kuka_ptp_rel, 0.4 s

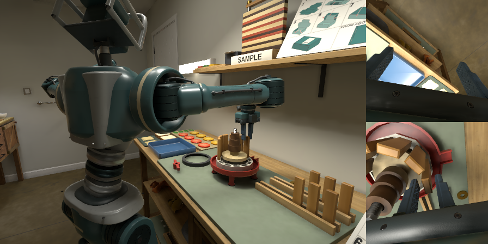R joints 93 45 -96 77 -87 87 -27, 548 -298 199, 0 -1 -100, 85 -52 0, 28. L joints 145 84 -116 125 -69 110 -137, 302 359 353, 0 0 -100, 0 100 0, 110. Torso joints 489. Base. Camera -351 -561 461, 80 56 -20, 57 -82 -2

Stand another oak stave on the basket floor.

R: PTP_REL {A1 3.97, A2 6.98, A3 1.63, A4 5.71, A5 1.15, A6 4.72, A7 -1.17}
R: GRIP(30.0)
L: PTP_REL {A1 0.03, A2 -0.10, A3 0.03, A4 0.05, A5 0.09, A6 -0.01, A7 0.14}
